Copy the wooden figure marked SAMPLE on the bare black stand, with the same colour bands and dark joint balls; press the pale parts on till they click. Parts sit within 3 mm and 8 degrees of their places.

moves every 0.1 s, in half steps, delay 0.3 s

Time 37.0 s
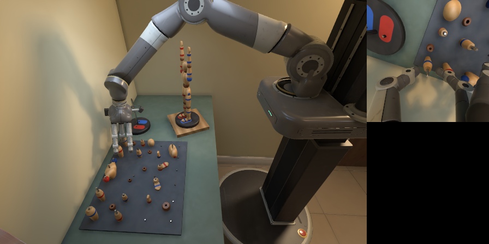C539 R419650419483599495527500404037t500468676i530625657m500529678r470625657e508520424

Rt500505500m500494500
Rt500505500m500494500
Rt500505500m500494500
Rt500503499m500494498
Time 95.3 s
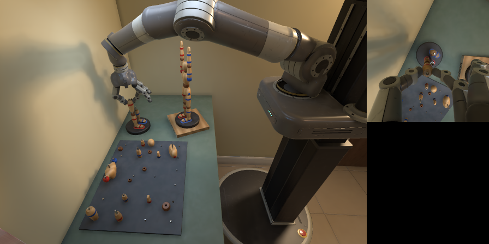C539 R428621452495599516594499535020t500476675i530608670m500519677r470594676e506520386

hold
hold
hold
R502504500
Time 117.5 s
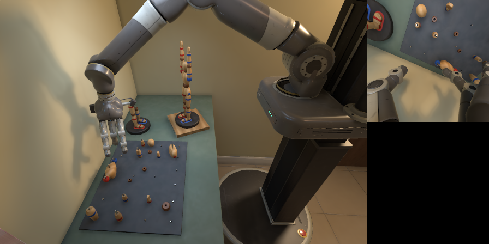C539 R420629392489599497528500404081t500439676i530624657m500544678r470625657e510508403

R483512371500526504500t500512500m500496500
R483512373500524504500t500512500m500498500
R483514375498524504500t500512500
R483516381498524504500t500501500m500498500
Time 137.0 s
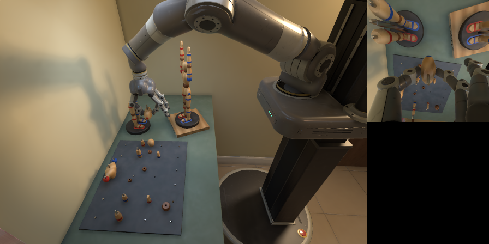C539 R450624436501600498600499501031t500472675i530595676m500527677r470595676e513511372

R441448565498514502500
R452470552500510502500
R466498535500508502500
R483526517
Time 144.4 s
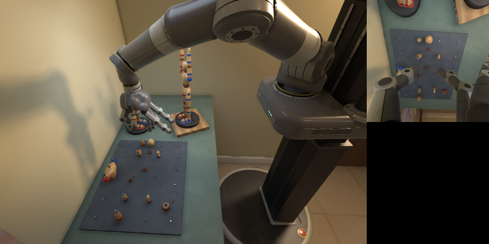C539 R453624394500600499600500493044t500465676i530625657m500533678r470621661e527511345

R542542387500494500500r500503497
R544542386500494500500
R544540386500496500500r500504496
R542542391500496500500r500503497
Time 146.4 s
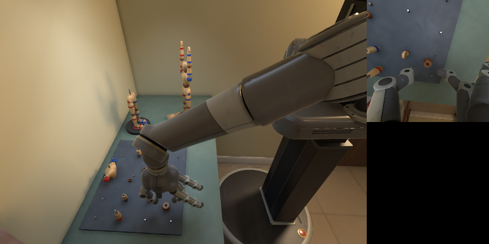C539 R476651336500600500600500502044t500465676i530625657m500533678r470619662e553524316

R500510502
R500522502
R500532502
R500536500
R500536500
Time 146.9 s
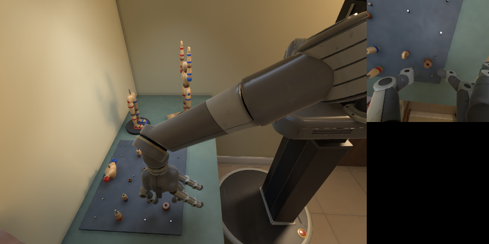C539 R476652336500600500600500502044t500465676i530625657m500533678r470619662e553525316

R500530500t500504500m500496500
R500520500t500512500m500488500
R500512500
R500506500t500512500m500488500
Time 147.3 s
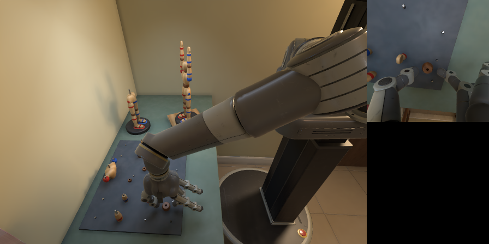C539 R476660336500600500600500502044t500465676i530625657m500533678r470619662e550530315

Rt500500499m500498499
Rt500503498i500497502m500492496r500503497
Rt500507496i500493506m500486494r500499501
Rt500508497i500493506r500495504
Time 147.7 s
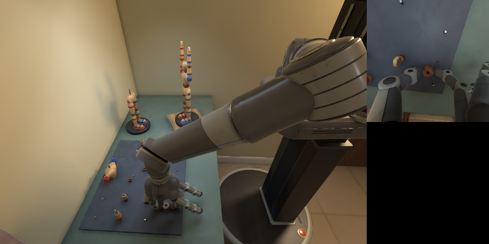C539 R476662336500600500600500502027t500474676i530625657m500525679r470619662e550531315

Rt500509497i500492506m500487496r500494504
R500492502i500492506r500494504
R500484502i500492506r500494504
R500472500i500492505r500492505
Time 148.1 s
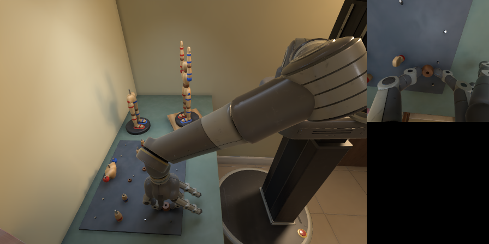C539 R476662336500600500600500502027t500473675i530618663m500523677r470615665e550531315

R500466500i500492505r500492505
R500476500
R500492500i500493504r500496502
hold
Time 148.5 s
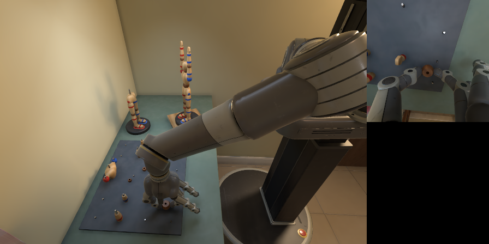C539 R476658336500600500600500502026t500473675i530608670m500523677r470606671e551528316

hold
R495492514i500497501r500497501
R488484533
R478472558i500498501r500497501
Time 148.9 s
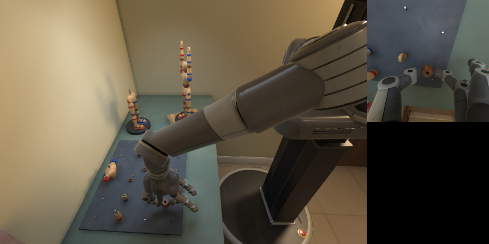C539 R476656336500600500600500502026t500473675i530601674m500523677r470601674e552527316

R470460578i500496501r500496502
R465452595
R461450603
R460448607
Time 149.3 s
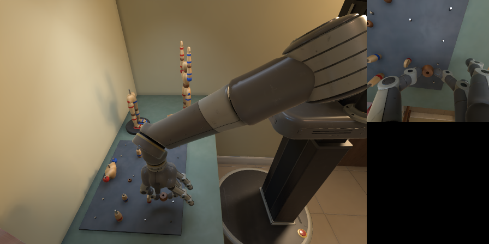C539 R473652343500600500600500502026t500473675i530598675m500523677r470598675e548524319

R460446607
R460446607502500500500
R460448607e458486553
R462448605e458488555
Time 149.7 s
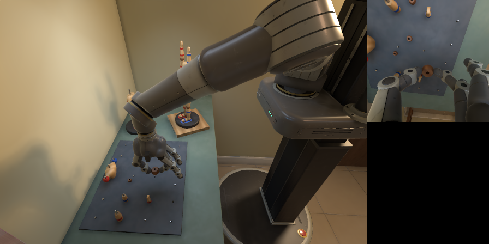C539 R463640368500600500600500502026t500473675i530594676m500523677r470595677e535515333

R460446607
R460448607
R460448607
R462448605
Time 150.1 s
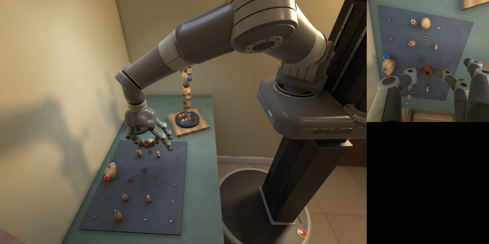C539 R454628392500600500600500502026t500473675i530594676m500523677r470595677e526512346

R462446607
R460446607
R460448607
R460448605
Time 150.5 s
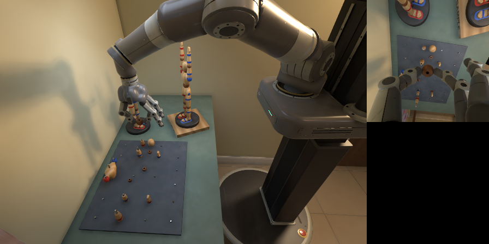C539 R445616415500600500600500502026t500473675i530594676m500523677r470595677e517510362

R462448605
R463454601
R467466591
R477484564
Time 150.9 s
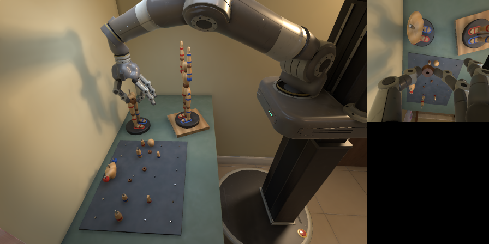C539 R436604439501600500600499502026t500473675i530594676m500523677r470595677e510512382

R485500541
R491508519
R496512504
hold
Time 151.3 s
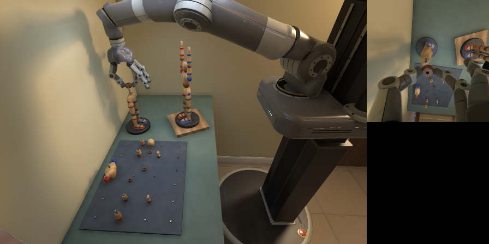C539 R429599456501600500600499502026t500473675i530594676m500523677r470595677e506517397

hold
R502498500502500502500
hold
R500500500
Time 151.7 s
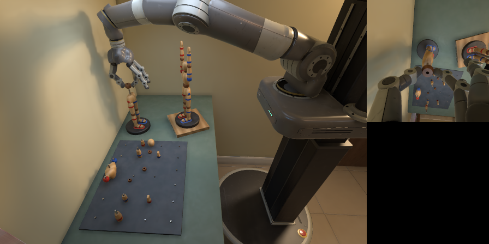C539 R428600458500600500600500502026t500473675i530594676m500523677r470595677e505518397

hold
R498506500498500502500
R500508498
R500510498500500502500
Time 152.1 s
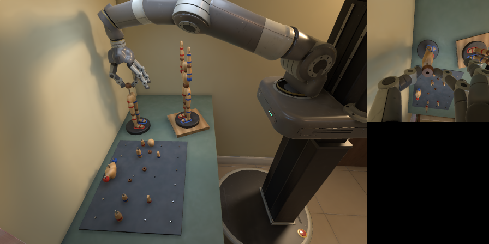C539 R429600458499600501600501502026t500473675i530594676m500523677r470595677e506517396

R500512500
R500512500
R500510500
R500510500
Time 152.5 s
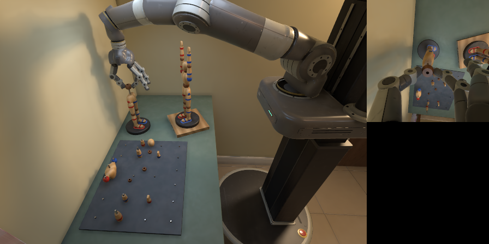C539 R428602458498600500600502502026t500473675i530594676m500523677r470595677e506517396

R500512498
R500512500
R500510500
R500510500
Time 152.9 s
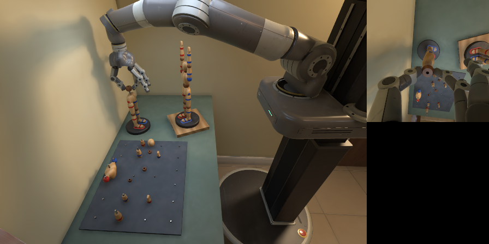C539 R428605458498600501600502502026t500473675i530594676m500523677r470595677e505519396

R500510500
R500510500
R500512500
R500512500
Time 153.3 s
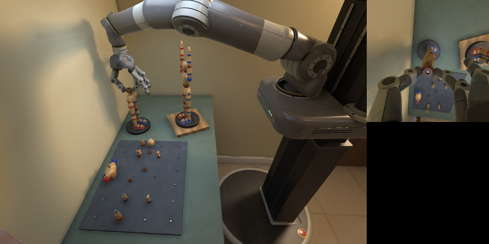C539 R428607458498600501600502502026t500474675i530594676m500523677r470595677e505520396

R500508500
R500504500
hold
hold
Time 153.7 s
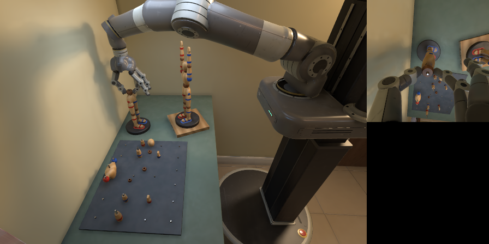C539 R428610458498600501600502502026t500474675i530594676m500523677r470595677e504521396

hold
Rt500507498m500491498
Rt500502499m500497499
Rt500499500m500501500
Rt500498500m500502500
Rt500497500m500502500
hold
Ri500502499m500502500r500502499
Ri500512494r500512493
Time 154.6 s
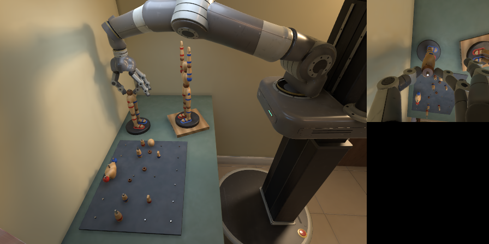C539 R428610458498600501600502502031t500472675i530594676m500526677r470595677e504521396

Rt500499500i500520489m500502500r500517491
Rr500522486
Rt500499501i500514491r500517488
Ri500511492m500501501r500512490
Ri500510493r500507494
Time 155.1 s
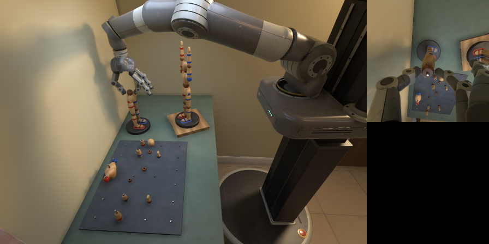C539 R428610458498600501600502502035t500470675i530611667m500528678r470611668e504521396

R502500498t500495500m500505500
R505502486t500492500i500503497m500508500r500502498
R512504467500502502500e503492464
R520508440i500502498r500501499
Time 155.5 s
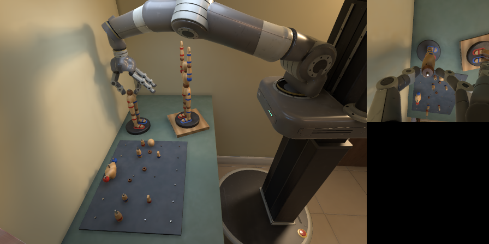C539 R428610457498600501600502502038t500468676i530624658m500530678r470623658e504521396

R530512414500502502500i500503497
R537516397500504500500
R538518389500504500500i500505496
R534520385500504500500
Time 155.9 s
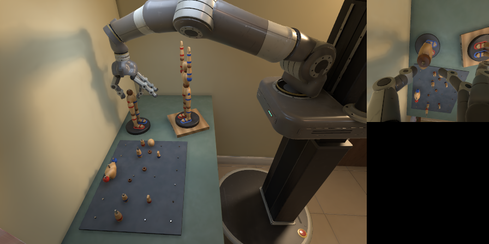C539 R433612445496600500600504500052t500461676i530621660m500537678r470624657e508516383

R528518388500504500500i500503497
R508518391
R480518395500502500500
R453520399500504500500
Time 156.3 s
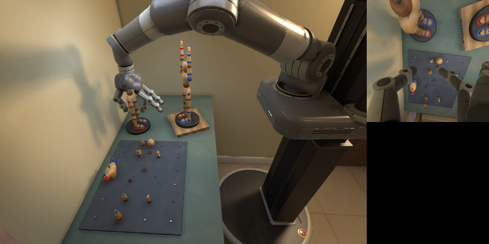C539 R441616420495600500600505497052t500461676i530625657m500537678r470624657e516511363

R435520401500504500500
R429520401498504502500
R429520403
R436524414498502502500
